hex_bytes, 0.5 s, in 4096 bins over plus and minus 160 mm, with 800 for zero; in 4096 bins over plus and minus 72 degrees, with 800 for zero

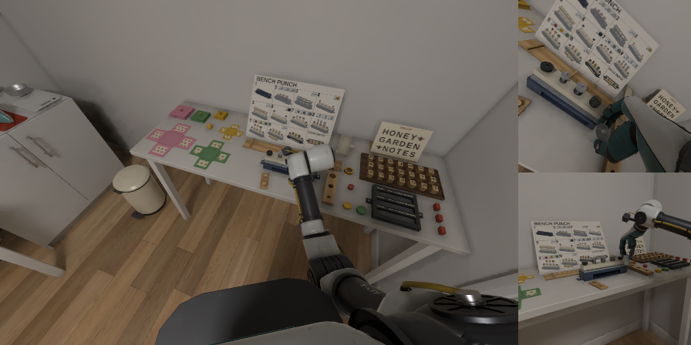R 197 614 513, 1 100 3, 34 -3 94, 26, tips 15 25 124, 24 66 126, 6 66 125, -10 41 57, -22 41 51. Base. Camera 1517, 0 77 64, 100 0 0

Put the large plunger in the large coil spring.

998B406B0800800800E2F8008008007FF7F17F48008008007F981F7FB800800800800800800
